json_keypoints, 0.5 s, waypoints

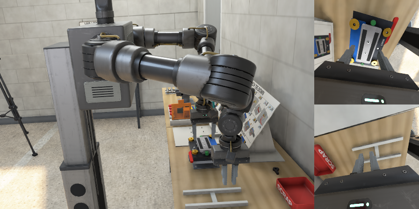R 440 -278 96, 0 0 -100, -100 0 0, 18. L 408 30 111, 0 0 -100, -100 -1 0, 67. Base. Camera 232 -1069 637, -1 95 -32, 100 -1 -6
{"right": {"points": [440.0, -277.7, 216.1, 458.6, -277.6, 96.0, 420.6, -277.7, 96.1]}, "left": {"points": [408.3, 30.3, 230.6, 364.6, 29.7, 110.7, 451.4, 30.4, 110.5]}, "base": [0.0, 0.0, 0.000]}

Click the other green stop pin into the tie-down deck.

{"right": {"points": [440.2, -277.5, 215.8, 458.8, -277.4, 95.8, 420.7, -277.5, 95.9]}, "left": {"points": [408.0, 33.2, 213.3, 364.4, 32.6, 93.4, 451.3, 33.4, 93.2]}, "base": [-0.1, 0.0, 0.000]}
